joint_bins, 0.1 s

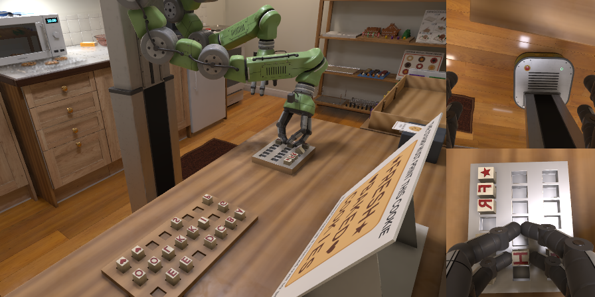R joints -26 18 42 35 100 143 -27, 535 -87 47, -8 -46 -88, -99 16 0, 0, tips 18 -6 146, 18 7 146, -18 16 147, -18 -17 147. L joints -4 -60 91 85 113 156 -153, 344 182 127, 0 0 -100, 0 -100 0, 126, tips 18 74 147, 18 -74 147, -18 -74 147, -18 74 147. Torso joints 763. Base. Camera 773 -978 486, -42 78 -46, 89 46 -2

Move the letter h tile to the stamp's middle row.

128 128 128 128 128 128 128 40 128 124 128 128 132 128 128 130 128 128 126 128 128 128 128 128 128 128 128 255 128 128 128 128 128 128 128 128 128 128 128 128 128 128 128 128
